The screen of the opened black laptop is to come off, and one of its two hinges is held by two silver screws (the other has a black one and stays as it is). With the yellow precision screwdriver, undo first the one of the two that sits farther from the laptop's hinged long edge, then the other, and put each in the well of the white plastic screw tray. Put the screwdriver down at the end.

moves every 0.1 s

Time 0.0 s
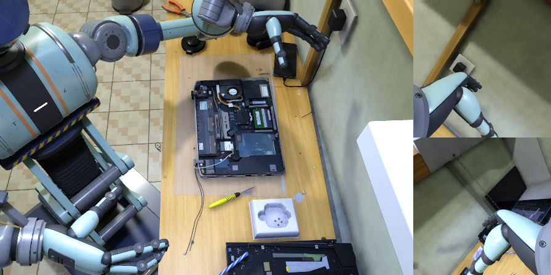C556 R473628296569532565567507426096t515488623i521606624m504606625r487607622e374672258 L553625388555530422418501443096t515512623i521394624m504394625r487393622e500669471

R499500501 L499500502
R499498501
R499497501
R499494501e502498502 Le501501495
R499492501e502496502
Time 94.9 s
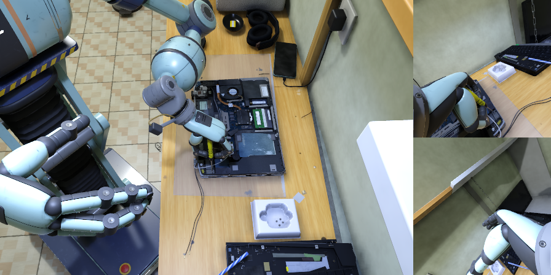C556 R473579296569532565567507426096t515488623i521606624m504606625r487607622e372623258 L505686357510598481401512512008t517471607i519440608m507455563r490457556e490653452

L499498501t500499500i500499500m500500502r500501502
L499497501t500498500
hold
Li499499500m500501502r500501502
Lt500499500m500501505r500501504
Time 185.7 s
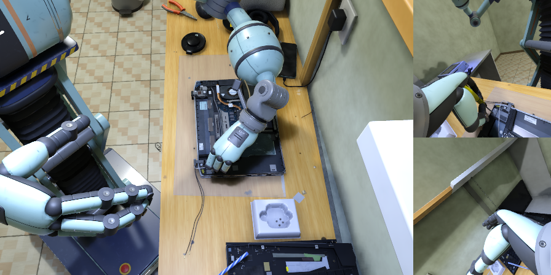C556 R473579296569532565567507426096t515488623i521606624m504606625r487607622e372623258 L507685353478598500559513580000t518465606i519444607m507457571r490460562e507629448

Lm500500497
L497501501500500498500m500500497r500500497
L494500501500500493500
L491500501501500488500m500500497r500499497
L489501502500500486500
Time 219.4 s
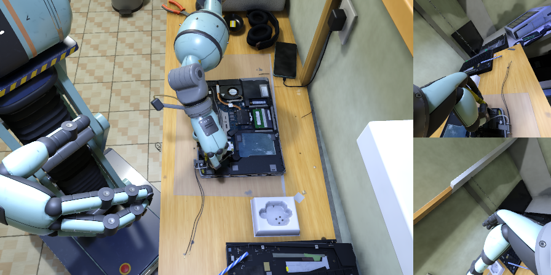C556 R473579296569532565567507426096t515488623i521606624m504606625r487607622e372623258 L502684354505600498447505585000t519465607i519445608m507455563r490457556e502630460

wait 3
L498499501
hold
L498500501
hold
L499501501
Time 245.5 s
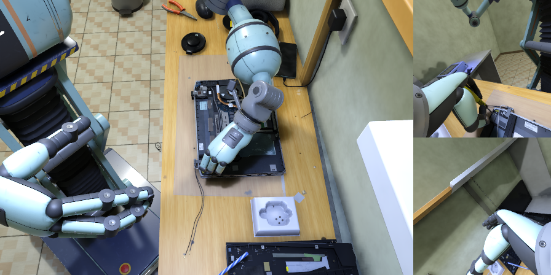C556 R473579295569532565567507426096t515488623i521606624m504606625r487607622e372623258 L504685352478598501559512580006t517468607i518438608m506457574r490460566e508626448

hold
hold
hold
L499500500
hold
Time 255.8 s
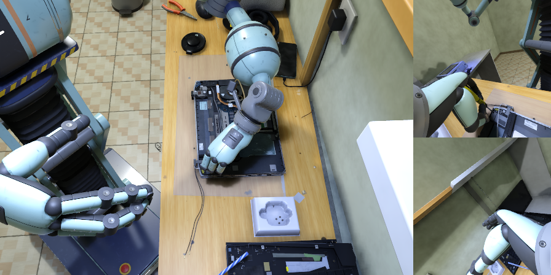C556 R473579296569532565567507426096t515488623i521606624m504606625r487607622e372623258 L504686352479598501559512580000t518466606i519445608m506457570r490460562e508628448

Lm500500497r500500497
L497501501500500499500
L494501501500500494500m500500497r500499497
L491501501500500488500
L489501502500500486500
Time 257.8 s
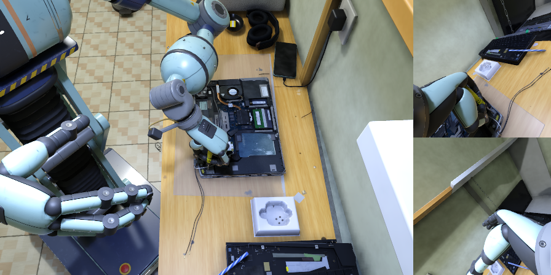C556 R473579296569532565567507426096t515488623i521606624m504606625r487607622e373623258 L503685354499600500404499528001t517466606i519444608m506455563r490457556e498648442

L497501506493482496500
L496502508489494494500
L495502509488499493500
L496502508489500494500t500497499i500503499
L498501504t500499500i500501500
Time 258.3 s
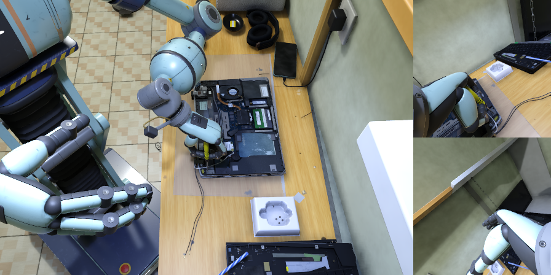C556 R473579296569532565567507426096t515488623i521606624m504606625r487607622e373623258 L502685357509598482401511511001t518466606i519444608m506455563r490457556e494650449

Lt500501500i500499500
hold
Lt500502500i500499500
Li500498500
Lt500504501i500497500
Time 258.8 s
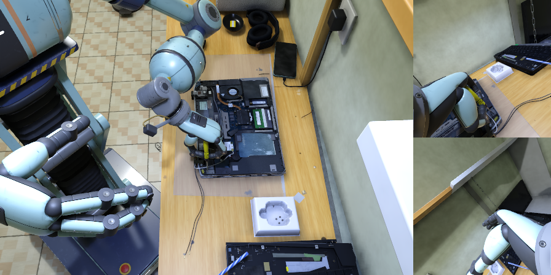C556 R473579296569532565567507426096t515488623i521606624m504606625r487607622e373623258 L502685357509598481401512511004t517468606i519443608m506455563r490457556e494650449

Lt500504500
L499499501t500502500i500498500m500500501r500500501
L499498501t500499500i499497500m500501505r500502505
L499498501t500497500r500501505
Lm500500506r500502506
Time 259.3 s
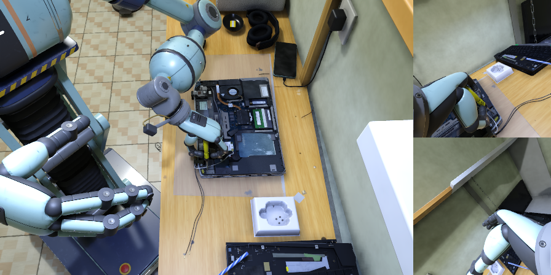C556 R473579296569532565567507426096t515488623i521606624m504606625r487607622e372623258 L502685357510598482401512511007t517470606i518438608m506456567r490458560e494650449

Lm500501504
Lm500501504r500501503
Lm500501503r500500502
Lr500500502
L498499501500499499500m500500502r500500502
L498499501499505499500m500500502
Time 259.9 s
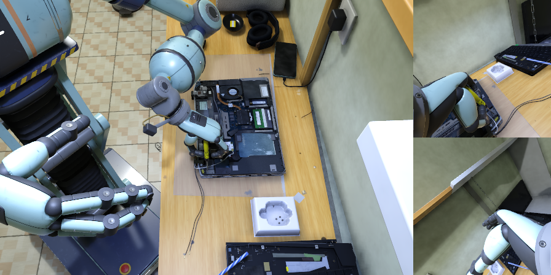C556 R473579296569532565567507426096t515488623i521606624m504606625r487607622e372623258 L502685357510598482401512511006t517468606i518438608m506457572r490459565e494650449

L501499501500522500500
L504499502500536500500
L504499502500541500500m500499501e509459536
L504500501500542501500e507462526
L503499499499539501500e508467515
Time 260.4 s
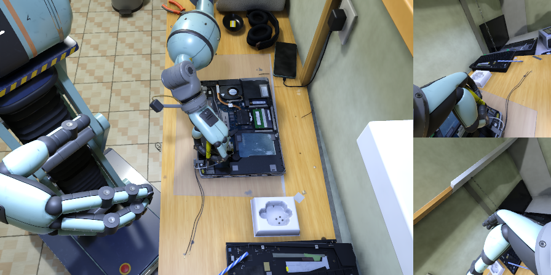C556 R473579296569532565567507426096t515488623i521606624m504606625r487607622e372623258 L503685356497598480426512566006t517468606i518438608m506457574r490459566e497632466

L503498498499534500500
L502499498499531500500
L502499499499528501500
L502498499499525501500
L501498498499524500500
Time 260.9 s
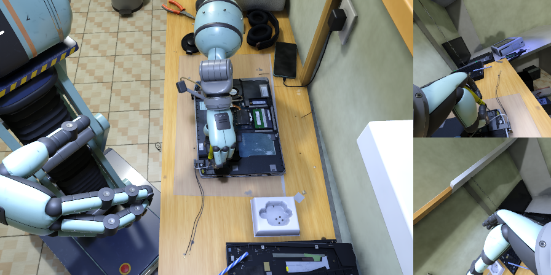C556 R473579296569532565567507426096t515488623i521606624m504606625r487607622e372623258 L504685355486598484474512596006t517468606i518438608m506456574r490459566e501620468

L500499498500524500500
L499499498500525500500
L498499497500525500500
L498499497500526500500
L498498497499531500500e508524465
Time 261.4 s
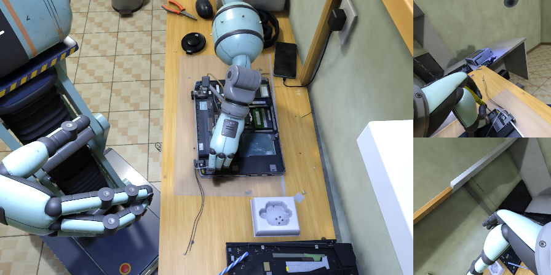C556 R473579296569532565567507426096t515488623i521606624m504606625r487607622e372623258 L505685354481598492520512597006t517468606i518438608m506456574r490459566e505621460

L497498497499539500500
L497498497500534500500
L499498498500517500500
hold
hold
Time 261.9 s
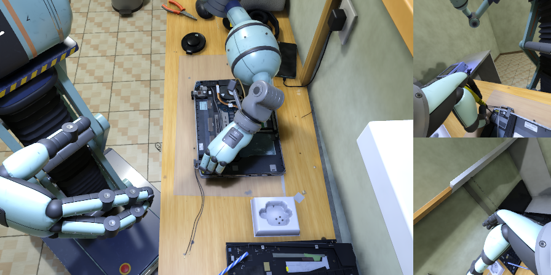C556 R473579295569532565567507426096t515488623i521606624m504606625r487607622e372623258 L504685352478598500559513580006t517468606i518438608m506456574r490459566e508628448

L498499502
hold
L499500500
L499501500
L499502501
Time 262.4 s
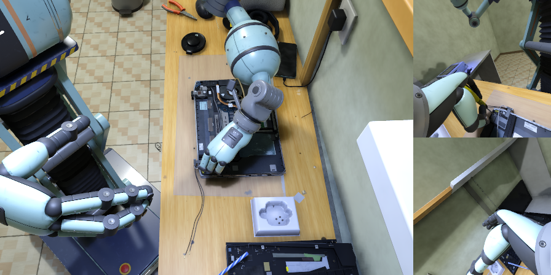C556 R473579296569532565567507426096t515488623i521606624m504606625r487607622e372623258 L504685352478598501559513580006t517468606i518438608m506456574r490459566e508628448

Lt500499500i500502500
L499500502t500495500i500505500
Li501505500
Lt500498500i501505500
Lt500502500i500505500
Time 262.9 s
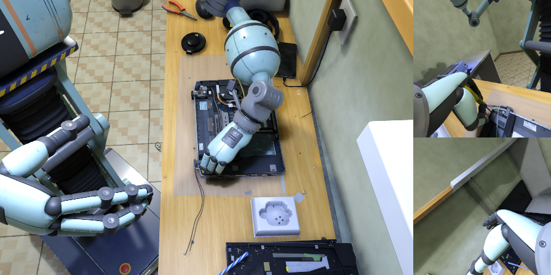C556 R473579296569532565567507426096t515488623i521606624m504606625r487607622e372623258 L504685353478598501559513580001t517465607i519442608m506456575r490459566e508628448

Li500503500
Lt500499499i500502499m500500499
L498501501t501495497i501503497m500500497r500500498
Lt501493497i501504497r500500497
L499501501m500500497
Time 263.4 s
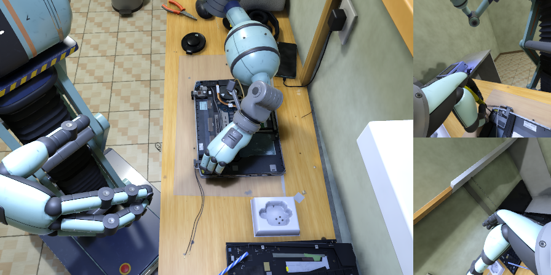C556 R473579296569532565567507426096t515488623i521606624m504606625r487607622e372623258 L504686352478598501559513580001t518466606i519444607m507456572r490459564e507628448

Lm500500497r500500497
Lm500500497r500500497
L498501501500500499500m500500497
L495500501500500494500t501496498m500500497r500500497
L491500501500499488500
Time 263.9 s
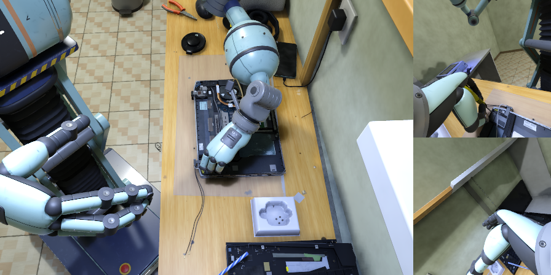C556 R473579296569532565567507426096t515488623i521606624m504606625r487607622e372623258 L503686352482598501559510580001t518466606i519444607m507456568r490459560e508628449

L489501501500499486500m500500497r500499497
L490501501500497487500
L494501502500483491500t500496498m500500497r500499498
L499502501500468497500
L501502502500461500500
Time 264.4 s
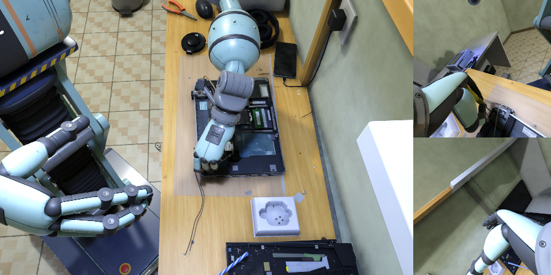C556 R473579296569532565567507426096t515488623i521606624m504606625r487607622e372623258 L501685352500600500538500592001t518466606i519444607m507456564r490458557e506624456

L500501502500460500500m500499498r499499499
L500502501500460500500
L501502502500460500500
L501501502500459499500
L500501502500459499500
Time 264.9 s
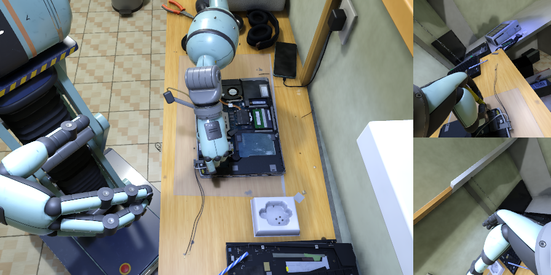C556 R473579296569532565567507426096t515488623i521606624m504606625r487607622e372623258 L502685353500600501465499594001t517465606i519444608m507455563r489457556e503628459

L500501503499460499500
L500502502500460499500
L501501503500459500500
L500501503500459500500
L499501503500460499500
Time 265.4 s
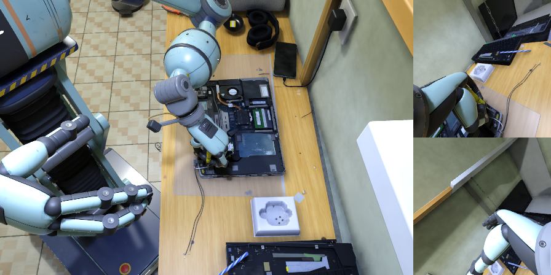C556 R473579296569532565567507426096t515488623i521606624m504606625r487607622e372623258 L503685354499600500410500543001t517465606i519444607m507455562r489457556e499644447

L499501503499465499500
L497501506494479497500
L495502508490493494500
L495502510488499493500
L495502509489500494500t500497499i500503498
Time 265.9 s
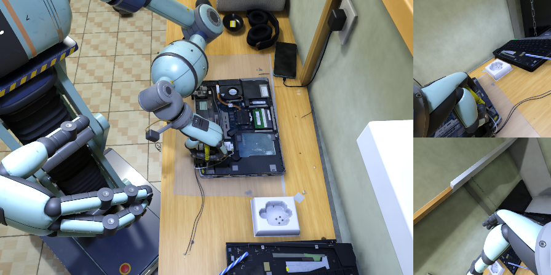C556 R473579296569532565567507426096t515488623i521606624m504606625r487607622e372623258 L502685356507599487401508511001t517465606i519444607m507455562r489457556e494651446

Lt500499500i500501500
L499501501t500501500i500499500
L499500500500500499500
Lt500501500i500499500
Lt500502500i500499500
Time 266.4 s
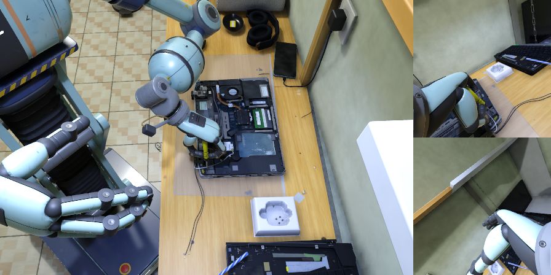C556 R473579296569532565567507426096t515488623i521606624m504606625r487607622e372623258 L501685357510598481401512511002t517466606i519443608m507455562r489457556e493651449

Lt500504501i500497500
Lt500504500
Lt500501500
L499498501t500498499
L499497501
